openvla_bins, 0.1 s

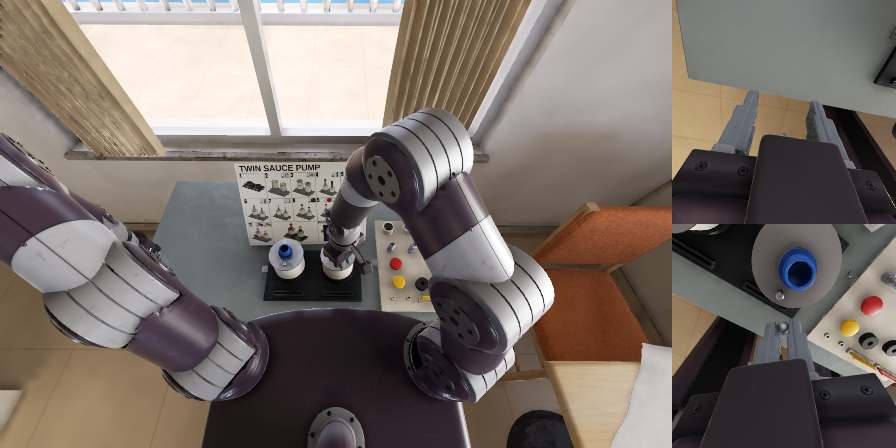R 20 102 732, 1 52 85, 73 -58 35, 12. L -465 118 690, 1 53 85, 100 -2 0, 54. Base. Head 0 58. Camera 863, 0 -53 -85

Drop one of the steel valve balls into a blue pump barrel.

110 124 130 128 138 145 0 128 128 128 128 128 128 146 128 128 128 128 128
